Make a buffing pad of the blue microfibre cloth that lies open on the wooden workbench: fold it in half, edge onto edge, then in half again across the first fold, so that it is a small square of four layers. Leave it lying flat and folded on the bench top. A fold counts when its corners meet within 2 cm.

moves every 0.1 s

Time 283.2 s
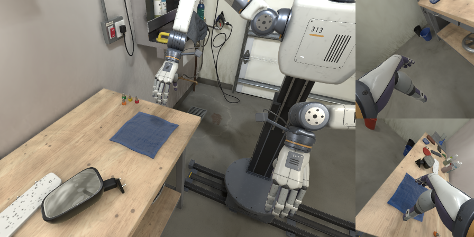C540 R489621431500600500457500410096t515488623i521606624m504606625r487607622l472604602e523512502 L563628322500600500543500590096t515512623i521394624m504394625r487393622l472396602e657572337

Rt500501500i500499500m500499500r500499500l500499500 Lt500499500i500501500m500501500r500501500l500501500
R501500498t500512501i500488501m500488500r500488500l500491505 L501500500t500489501i500512501m500512500r500512500l500509505
R503501495500499500500t500511501i500487501l500492504 L502500500i500513501l500508504
R507502489500497500500t500515501i500487501m500488500r500489500 L504501499500499500500t500485501i500513501m500512500r500512500
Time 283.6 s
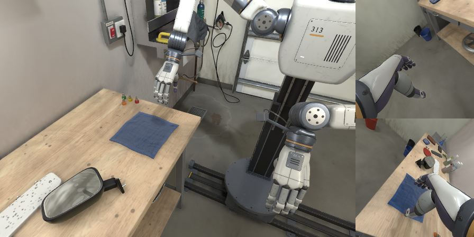C540 R490622429500600500458500409081t515498624i521594625m504596625r487596622l472596607e523513502 L564628322500600500543500590082t515502624i521406625m504405625r487404622l472404607e658572337

R511502483500496500500t500513500i500488500m500488500r500489500l501490504 L507502498500498500500t500487500i500512500m500512500r500512500l501510504
R515503475500495500500t500513500i500489500m500488500r500488500l500487502 L510503498501497500500t500487500i500511500m500512500r500512500l500513502
R519504468500494499500t500512500i500490500m500488500r500488500l500487501 L513503498501497501500t500488500i500510500m500512500r500512500l500513501
R524505461500492499500t500505500i500496500m500494500r500490500 L515503497501496501500t500498500i500499500m500501500r500506500l500505500
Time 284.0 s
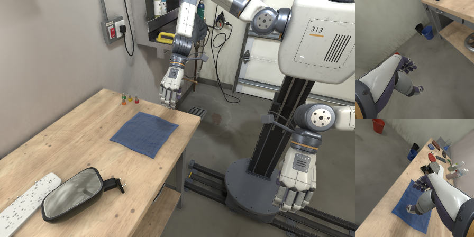C540 R496623420500600500464500407055t515512624i521582626m504583625r488584622l473582610e519523505 L567629321499600501540500592056t515488624i521418626m504417625r488417622l473418610e661572336

R527506456501492499500t500503500i500495500m500495500r500495500 L517504497500496500500t500490499i500504499m500502499r500505500l500502499
R528506453501492500500t500502500m500496500r500497500 L519504496500496500500t500497500i500504500m500505500r500504500l500501500
R529506452500492500500t500503500m500498500 L519504497501496500500i500505500m500505500r500503500
R529506452500492499500t501511498i500493499m500496499 L519504497501496500500m500504500
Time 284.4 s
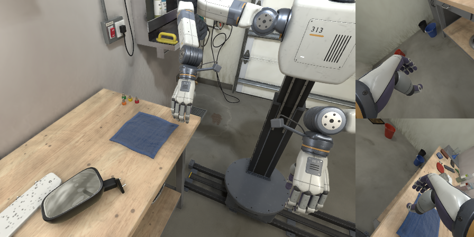C540 R509625399501600501476502403046t515516624i521577626m504578625r488578622l473579609e509544500 L576630320499600502534499594046t515483624i521422626m504422625r488422622l473420609e667573334

R529507452500492499500t500503500i500498500m500498500 L519504497501496501500t500490499i500505500
R529507453500492500500t500499500i500501500m500499500 L519504496500496501500t500499500i500501500m500501500
R530507453500493500500m500501500 L519504496500496500500t500501500
R531506451500492499500m500501500 L519504497501496500500i500498500
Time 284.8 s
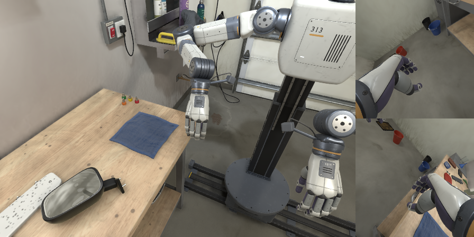C540 R521628379502600502487502401043t515518624i521576625m504576625r488578622l473579609e506580486 L584632318498600502528499596043t515481624i521424626m504423625r488422622l473420609e674574333

R531506451500492499500 L519504497501497500500t500503500
R530506452500492500500t500499500 L519504496501497500500
R530507452500492500500 L519504496501496501500
R530506452500492499500 L519504497501496501500
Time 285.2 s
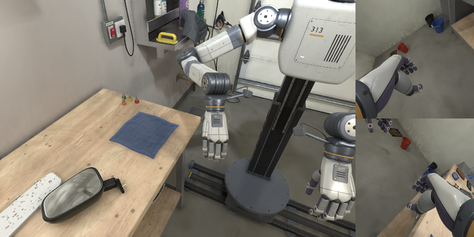C540 R533631359503600503499503400045t515517624i521577625m504577625r488578622l473579609e511597463 L591634317497600503523498597045t515483624i521423626m504423625r488422622l473420609e681575332

R530506452500492499500 L519504497501496500500
R530506453500492500500 L518504497500496500500
R529507453500492500500 L519504496500496500500
R529506453500492499500 L519504497501496501500
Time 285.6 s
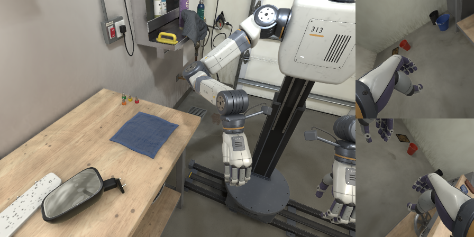C540 R545634339503600504511504401045t515517624i521577625m504577625r488578622l473579609e518603440 L599635315496600503518498598045t515483624i521423626m504423625r488422622l473420609e688575332

R529506453500493499500 L519504497501496501500
R529506454500493500500 L518503497501496500500
R527506457500492500500 L517503497501496500500
R524505461499492499500 L515503497500497500500
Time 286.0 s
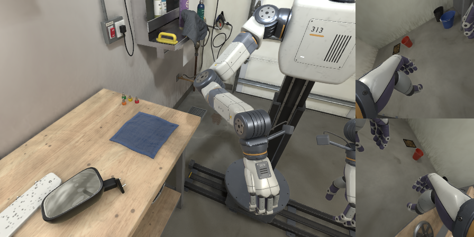C540 R557636320504600505522504403045t515517624i521577625m504577625r488578622l473579609e529603421 L607637314495600504512496599045t515483624i521423626m504423625r488422622l473420609e694575333

R520504467499493499500 L513503498500497500500
R516504473500494500500 L511502499501497501500
R513502478500494500500 L508502499501497501500
R510502485500495500500 L506501499500498500500
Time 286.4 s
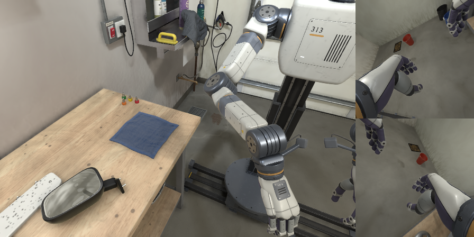C540 R563637309504600506531504405045t515517624i521577625m504577625r488578622l473579609e537600409 L611638313494600505508496600045t515483624i521423626m504423625r488422622l473420609e698576333

R506501490 L504501499500498500500
R502501495499499500500 L502500500500499500500
hold
hold
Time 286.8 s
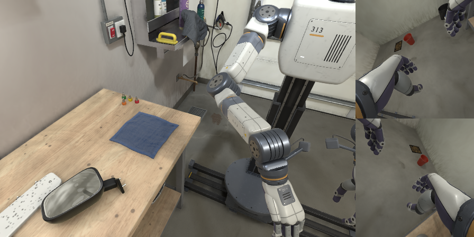C540 R564638307504600505533504406045t515517624i521577625m504577625r488578622l473579609e540599406 L612638313494600504507496600045t515483624i521423626m504423625r488422622l473420609e699576333

hold
R500500500
B500499499
B500494492
B500486480
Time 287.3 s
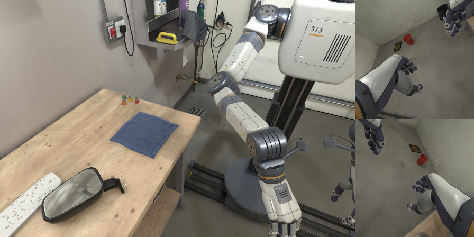C540 R561638309504600505531504405045t515517624i521577625m504577625r488578622l473579609e538599408 L609638314494600505509496600045t515483624i521423626m504423625r488422622l473420609e697576333

R497500501500500499500 L497500501 B500476467
R495500502 B501467456
B502459445
B504453437
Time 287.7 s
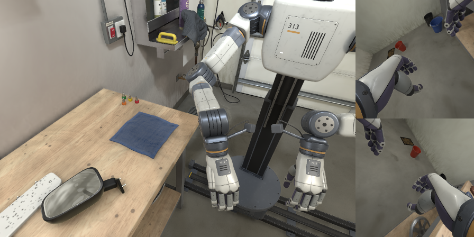C540 R532638325505600505519504402045t515517624i521577625m504577625r488578622l473579609e521599428 L579638325495600505521496598045t515483624i521423626m504423625r488422622l473420609e669576333

B507448431
B510446428
B514446426
B516448427
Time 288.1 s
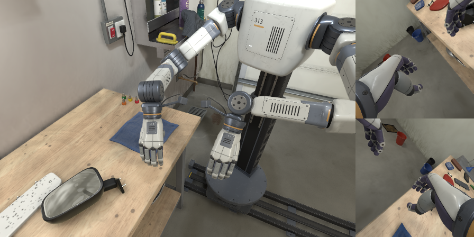C540 R476638366506600503494503400045t515517624i521577625m504577625r488578622l473579609e494599463 L522638354497600506544496590045t515483624i521423626m504423625r488422622l473420609e617576339

B518452431
B519457437
B518463445
B516471454
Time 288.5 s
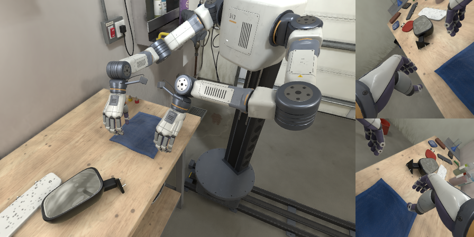C540 R440638401507600502476503403045t515517624i521577625m504577625r488578622l473579609e476599495 L483638381498600507560496580045t515483624i521423626m504423625r488422622l473420609e572576349

B513480466
B508488479
B503495492
hold
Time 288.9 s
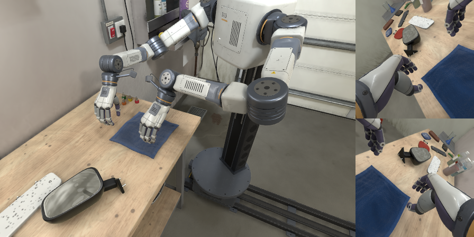C540 R431638412507600501471503404045t515517624i521577625m504577625r488578622l473579609e470599507 L473638389498600507564496577045t515483624i521423626m504423625r488422622l473420609e556576354

hold
hold
hold
hold
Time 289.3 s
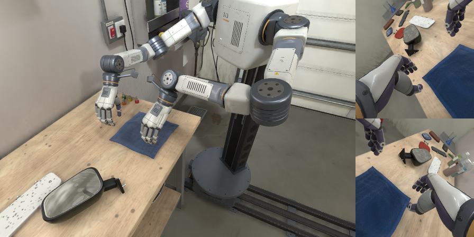C540 R432638411507600502471504404045t515517624i521577625m504577625r488578622l473579609e470599506 L474638389498600507564496577045t515483624i521423626m504423625r488422622l473420609e556576353

R497505500 L498505500
R497510498 L497511499
R495520498 L495521499
R492529498500499500500 L493528499500499500500
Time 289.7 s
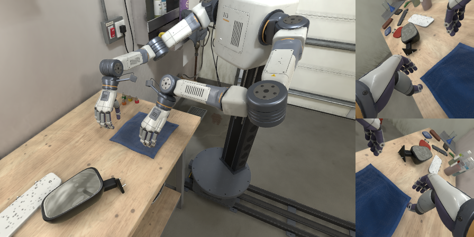C540 R431642411507600502471504404045t515517624i521577625m504577625r488578622l473579609e471600505 L472642388498600507564496577045t515483624i521423626m504423625r488422622l473420609e555578355

R492535499 L493533500
R495535499500499500500 L495534500
R498532500 L497532500499499500500
R499527499 L499527500
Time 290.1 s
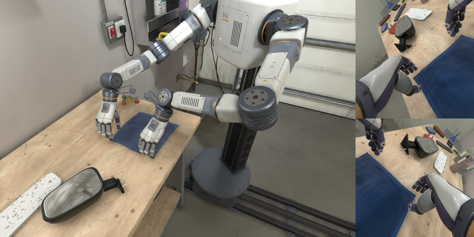C540 R428657410507600502472504404045t515517624i521577625m504577625r488578622l473579609e474603501 L470658388498600506563496578045t515483624i521423626m504423625r488422622l473420609e553584358

R499522500 L500521500
R500517500 L500516500
R499512500500499500500 L500512500
R500507500 L500507500
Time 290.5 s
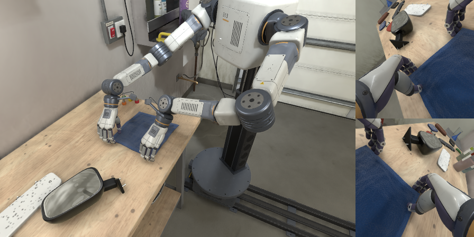C540 R428664410507600502473504404045t515517624i521577625m504576625r488578622l473579609e476604499 L470664388498600506563496578045t515483624i521423626m504423625r488422622l473420609e552588360

R500503500 L500503500
hold
hold
R500503500t500505500i500495500m500496500r500495500l500495500 L500502500t500495500i500505500m500505500r500505500l500504500
L500503500
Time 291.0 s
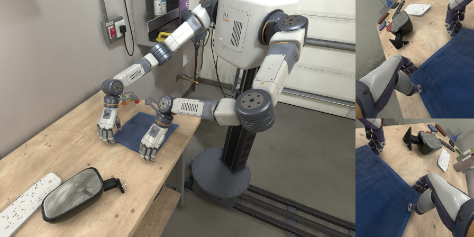C540 R428664410507600502473503404044t515517624i521576625m504576625r488577622l473578609e476604498 L470664388498600506563497578044t515483624i521424626m504424625r488423622l473421609e552588360

Ri500495500m500496500r500495500l500495500 Li500505500r500505500l500504500
Rt500504500i500495500m500496500r500495500l500495500 Lt500496500i500506500m500504500r500505500l500504500
Rt500504500i500495500m500496501r500494500l500495500 Lt500496500m500504500r500505500l500504500
R499503500t500504500i500495500m500496501r500495500l500495500 Lt500496500i500506500m500504500r500505500l500504500
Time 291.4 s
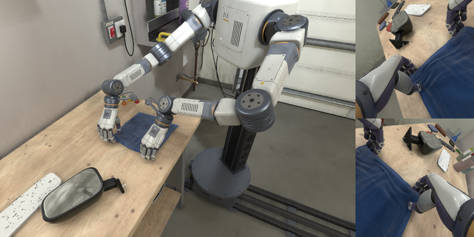C540 R428664410507600502473503404034t515521624i521569626m504571625r488570622l472571609e476604498 L470664388498600506563497578034t515479624i521431626m504429625r488430622l472427609e552588360

Rt500505500i500495500m500496500r500494500l500495500 Lt500495500i500506500m500504500r500505500l500505500
Rt500505500i500495500m500495500r500494500l500495500 Lt500495500i500506500m500504501r500505500l500505500
Rt500505500i500494500m500495500r500494500l500495500 Lt500494500i500506500m500504501r500505500l500505500
Rt500505500i500494500m500495500r500494500l500495500 L499503499t500494500i500506500m500505500r500505500l500505500
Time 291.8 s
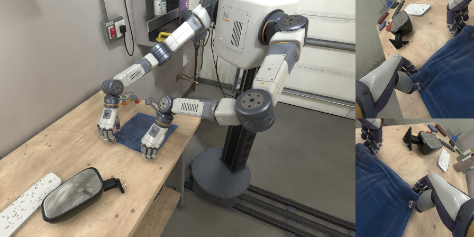C540 R428664410507600502473504404025t515525625i521563626m504566625r488563622l472565609e476604498 L470664389498600506563496578025t515476625i521438626m504434626r488436622l472433609e552588360

Rt500506500i500494500m500495500r500494500l500495500 Lt500494500i500506500m500506500r500505500l500505500
Rt500506500i500494500m500495500r500494500l500495500 Lt500493500i500506500m500506500r500505500l500506500
Rt500507499i500494499m500495500r500494500l500495500 Lt501493500i500507500m500505500r500505500l500506500
Rt500507499i500494499m500495500r500494500l500495500 Lt501492499i500507499m500506499r500506500l500506500
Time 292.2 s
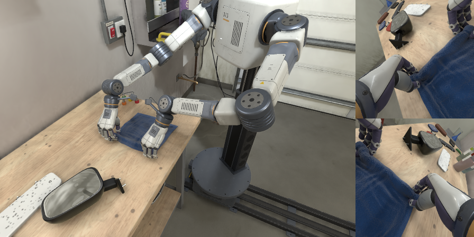C540 R428664410507600502473504404015t515529625i521557626m504561625r488556622l472560609e476604498 L470664389498600506563496578015t514472625i521444626m504440626r488442622l472439609e552588360

Rt500507500i500494500m500495500r500494500l500495500 Lt501492499i500507499m500506500r500506500l500506500
Rt500506500m500495500r500494499l500495500 Lt500492499i500506498m500505500r500506500l501506500
Rt500502500i500494499m500495500l500495500 Lt500498499m500505500r500506500l501506500
Rt500501499i500494498m500495500r500497500l500495500 Lm500505500r500505500l500506500
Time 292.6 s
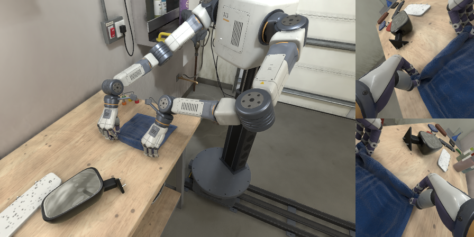C540 R428664410507600502473504404006t515532625i521552626m504555625r487549622l472554609e476604498 L470664389498600506563496578005t515468625i521449626m504446626r488449622l472446610e552588360

Rm500495500 Lt500498499m500506500
R500503500m500495500l501497500 L500502499i499502500m500503500
R500499501499500501500t500506499i499498499m500500499 L501498500499499500500t501491499m500500499
R500493502497500501500t500511498i499496499m500500499 L501493501497499501500t501486497i499505498m500501498
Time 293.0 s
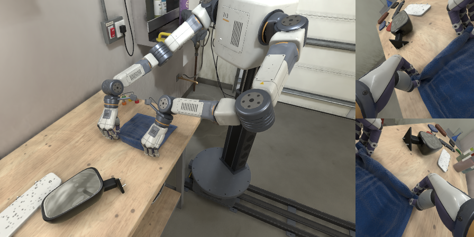C540 R428664410506600502473503404004t515531625i522550625m504550626r487547622l472549609e476604499 L470664389498600506562497578004t515469625i521450626m504450626r488453622l472451610e552588360

R501484505495501502500t501515496i499494498m500499498 L502484504495500503500t501484496i499507497m500503498
R503477508493501503500t501515495i499492497m500497498 L504477507493500504500t501485496i499508497
R507476513493500504500t501515496 L506475512493500504500
R508478515493500504500 L507479515493500503500
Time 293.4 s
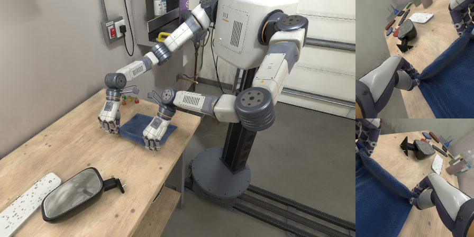C540 R429656413502600493473494404002t515533625i521551626m504551625r487547622l473549609e475608509 L471656391493600498562506578003t515466625i521448626m504449626r488453622l472451610e552586360

R507485514494500503500 L506484514494500503500t501486496i500510497m501505498
R505491510496500501500 L505491510496500502500
R502496505m501496499e498499511 L503496504
L501499501t501484496i498509497m500505498
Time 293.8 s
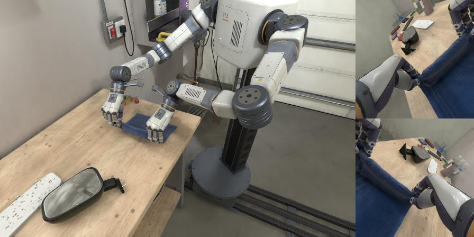C540 R431651417499599487473487405002t515534625i521552626m504551625r487547622l473548609e476610518 L473651395490599492562513577002t515467625i522449626m504449626r488453622l472451610e550585360

R500500500500500500500 Lt501484495
Ri499490496
Li499510496m501506497
hold
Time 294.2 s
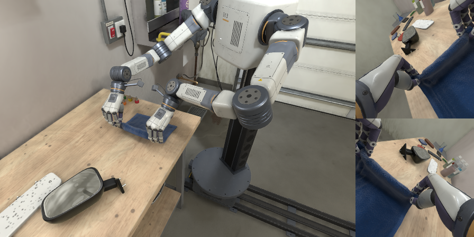C540 R431651417499599487473487405002t515534625i522552626m504551626r487547622l473548609e475610519 L473651395490599492562513577002t515466625i521448626m504450626r488453622l472451610e550585360

hold
R500500499 L501501499
hold
R501500499
hold
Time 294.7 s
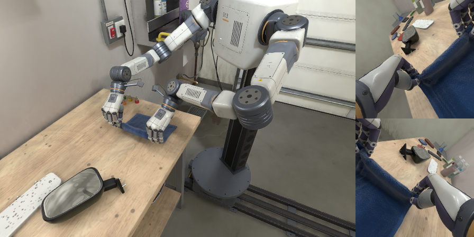C540 R431651417499599487473487405002t515534625i522552626m504551626r487547622l473548609e475610519 L474651395490599492562513577002t515466625i521448626m505449626r488453622l472451610e550585360

hold
hold
R501498503499500501500 L501498503499500500500
R504495508497500501500 L504495508497500501500
R508493517494500503500 L508492518494499503500e486494507
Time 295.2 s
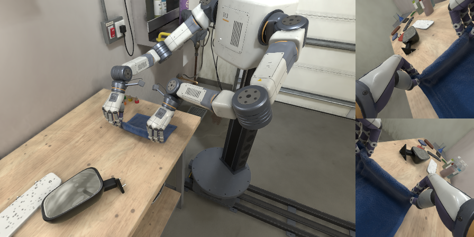C540 R432650418498599485473485405002t515534625i522552626m504551626r487547622l473548609e476611521 L474650396490599490562514577002t515466625i521448626m505449626r488453622l472451610e549585361

R512492524492500504500 L512492526492499504500e477488512
R515496530490499504500 L515495531490499505500e470487518
R516500533490499505500 L517500533490499505500e466490526
R517508532490500505500 L518507533490499505500e465495532
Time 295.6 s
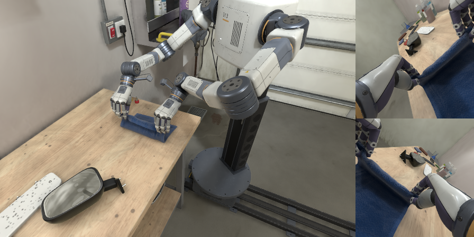C540 R438648429492596473475472407002t515535625i522552626m504551626r487547622l473548609e481616539 L480648408483596477559529575002t515465625i521448626m505449626r488453622l472451610e538581368

R516513529489500505500 L516513530490499505500e467500537
R513518524490499504500 L514518525490499504500e472505537
R509519518492499504500 L510519519491499503500m500506497e477507535
R506518511494500503500 L506518512493499503500e483505528
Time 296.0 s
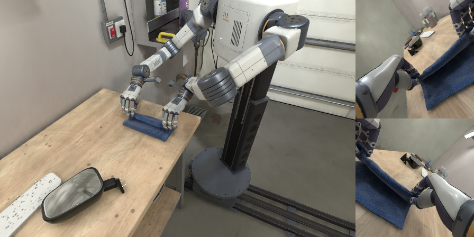C540 R443654439486590460478458412002t515535625i522552626m504551626r487547622l473548609e489618553 L486654418477590464556543571002t515465625i521447626m504449626r488453622l472451610e526582383

R504516507495500502500 L504516507495499502500
R502512503496500501500 L502511504497500501500
R501508501498500501500 L502508502
R500503500 L501503500499500500500
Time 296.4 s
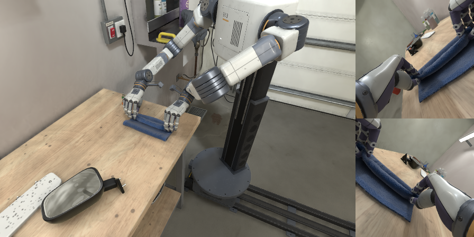C540 R444659441483588455479452415002t515535625i522552626m504551626r487547622l473548609e491619556 L487659420475588459555548569002t515465625i521447626m504449626r488453622l472451610e524585389

L500501500
hold
hold
hold
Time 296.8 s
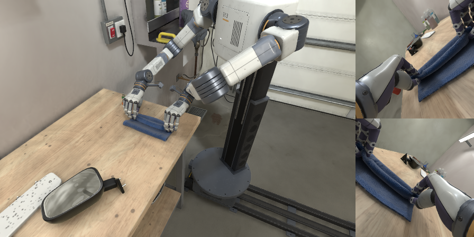C540 R444660441483588455479452415002t515535625i522552626m504551626r487547622l473548609e491619556 L487660420475588459555548569002t515465625i521447626m504449626r488453622l472451610e524585389

R500497499
R499494497
R498494495
R497497494
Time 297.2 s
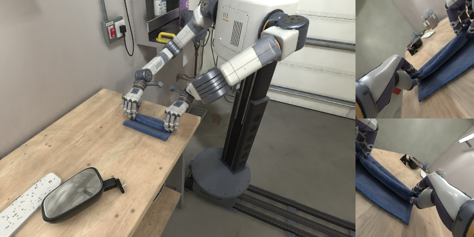C540 R444658439483588455479452415002t515535625i522552626m504551626r487547622l473548609e491619555 L487659420475588459555548569002t515465625i521447626m504449626r488453622l472451610e524585389

R498503497
R500507500
hold
hold
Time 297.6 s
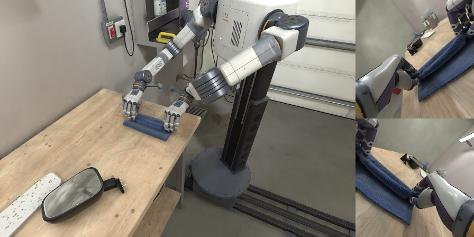C540 R443659439483588455479452415002t515535625i522552626m504551626r487547622l473548609e491619554 L487659420475588459555548569002t515465625i521447626m504449626r488453622l472451610e524585389

R500501500
hold
hold
hold
R500499500t501511496i499493497m500498498r500503500l499503500 L500499500t501489496i500508497m500503498r500497500l500498500
